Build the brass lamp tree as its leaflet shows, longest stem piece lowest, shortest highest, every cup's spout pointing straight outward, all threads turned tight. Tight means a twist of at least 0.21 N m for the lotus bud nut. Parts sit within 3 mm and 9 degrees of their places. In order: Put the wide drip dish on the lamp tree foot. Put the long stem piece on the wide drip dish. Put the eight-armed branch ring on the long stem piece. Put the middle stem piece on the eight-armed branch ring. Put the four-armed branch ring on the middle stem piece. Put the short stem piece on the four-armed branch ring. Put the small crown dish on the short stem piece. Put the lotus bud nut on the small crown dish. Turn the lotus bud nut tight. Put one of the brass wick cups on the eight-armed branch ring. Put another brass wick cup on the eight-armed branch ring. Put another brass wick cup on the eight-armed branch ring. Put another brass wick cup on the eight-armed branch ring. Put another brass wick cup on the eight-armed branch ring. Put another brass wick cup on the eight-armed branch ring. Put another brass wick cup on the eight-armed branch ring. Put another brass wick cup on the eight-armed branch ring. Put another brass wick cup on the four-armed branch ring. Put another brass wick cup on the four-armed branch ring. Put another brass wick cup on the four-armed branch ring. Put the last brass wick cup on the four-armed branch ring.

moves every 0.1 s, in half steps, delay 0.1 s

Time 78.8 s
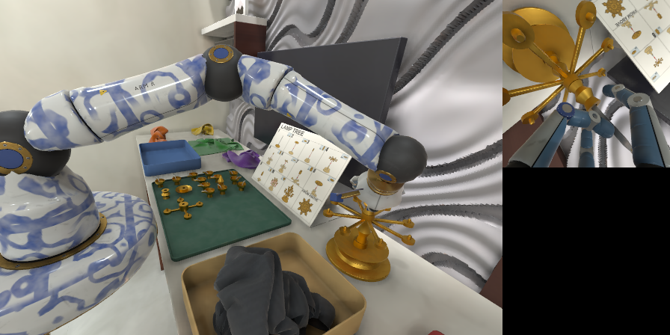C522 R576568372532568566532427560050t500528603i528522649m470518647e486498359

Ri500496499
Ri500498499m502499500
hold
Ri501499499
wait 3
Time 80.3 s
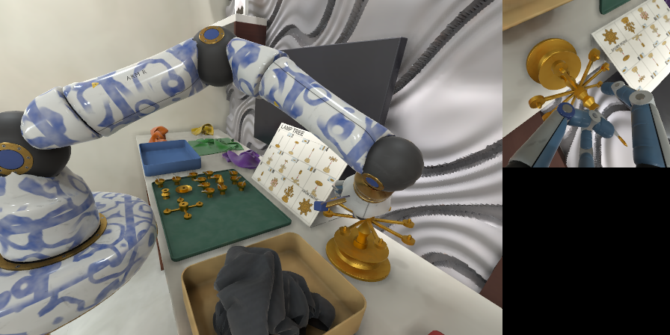C522 R557567364521568570521427565048t500528603i530517647m471517647e482490360

R395530552499456502500e482492534
R395532556499456502500e481496536
R397532557499456502500e480498539
R396530558499454502500
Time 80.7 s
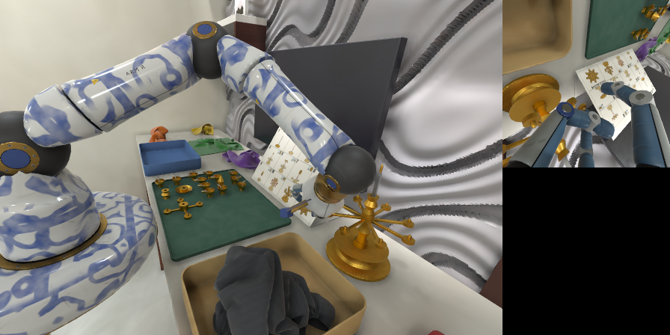C522 R530575377496569573496427569048t500528603i530517647m471517647e477488368

R398530559499456502500
R398532559499456502500e471502545
R398532559497456501500e468504548
R398532559497456501500e465504549
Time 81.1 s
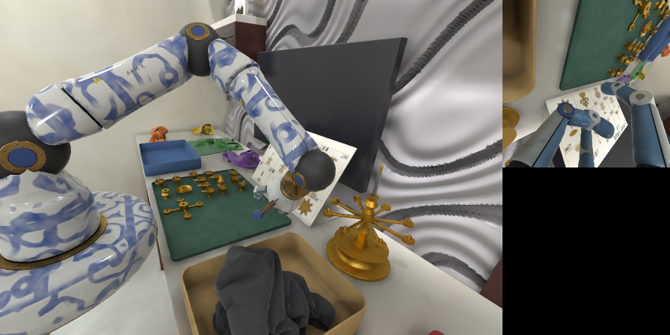C522 R507581389474569567475428565048t500528602i530517647m471517647e470487378

R398532559499456502500e461504550
R397532561499456502500e459508549
R397532561500456500500e453506549
R398530559500456500500e452506546
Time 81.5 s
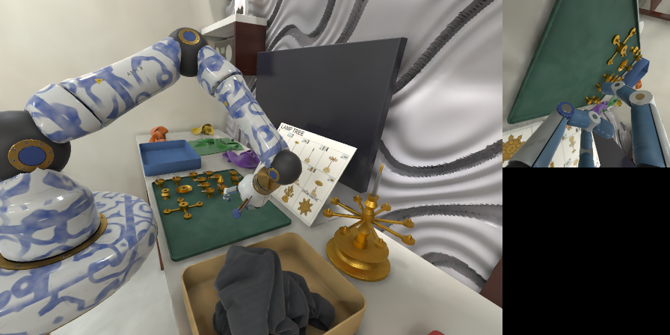C522 R487588401456569557457428555048t500528603i530517647m471517647e461488389

R401530558497458501500e448508545
R398532559497458501500e443508546
R397532561500458500500e442510543
R400530560500458500500e438512542
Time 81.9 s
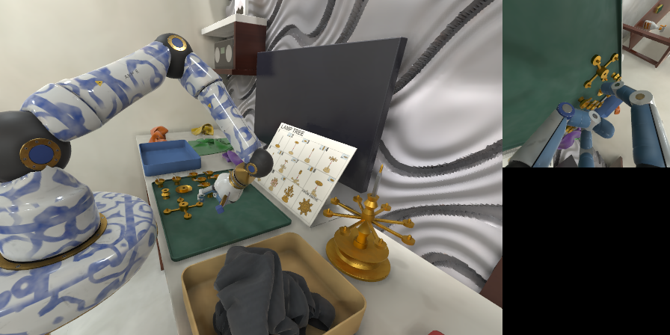C522 R463595413440570540442428539048t500528602i530517647m471517647e449490398

R408528556500462500500e440512536
R416526551500466500500e447512530
R439518535501476498500e461510520
R460510522501484498500
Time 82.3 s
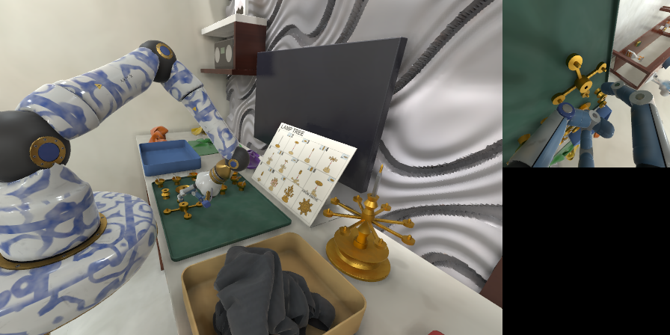C522 R445600423433570523434429523048t500528603i530517647m471517647e437493405

R481504510
R494500504
hold
hold
hold
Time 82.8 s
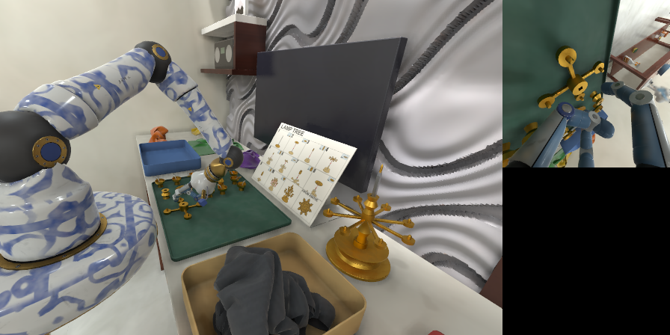C522 R443601424432571521433429521048t500528603i530517647m471517647e436493406

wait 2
R503506499
R503516499
R503524499e522512497
R503530499e535510491
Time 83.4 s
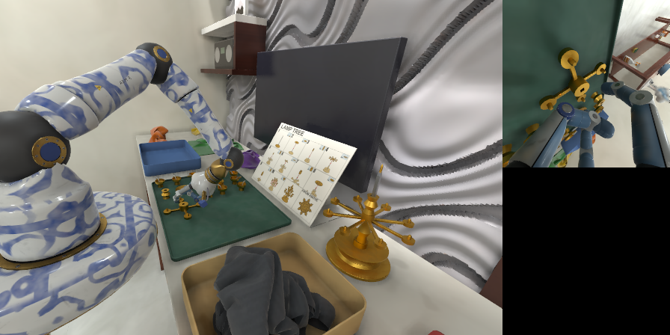C522 R443603424432570521433429521048t500528602i530517647m471517647e438495406

R503530497500500500500e536510489
R503524499e528512493
R500516500500500500500e517506495
R500510500e510504497
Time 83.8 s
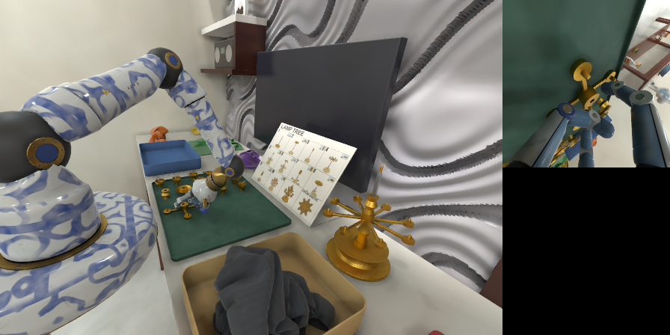C522 R443610424432570521433429521048t500528603i530517647m471517647e444497404

hold
hold
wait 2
Ri489494500m511494500
hold
